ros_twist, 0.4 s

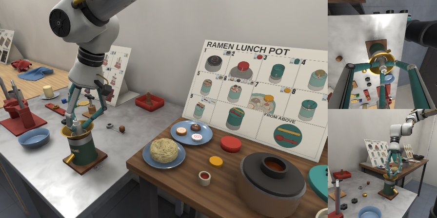R 318 44 136, -19 32 -93, -79 51 33, 22, tips 0 -18 199, 15 8 200, -15 8 199. Camera 84 -437 441, 72 51 -47, 58 -81 0

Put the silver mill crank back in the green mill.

twist: {linear: {x: 0.000, y: 0.000, z: 0.000}, angular: {x: 0.00, y: 0.00, z: 0.00}}
gripper: {position: 0.038}
thumb: {thumb_x: 0.000, thumb_y: -0.017, thumb_z: 0.000}
index: {index_x: 0.018, index_y: 0.012, index_z: 0.000}
middle: {middle_x: -0.016, middle_y: 0.009, middle_z: 0.000}
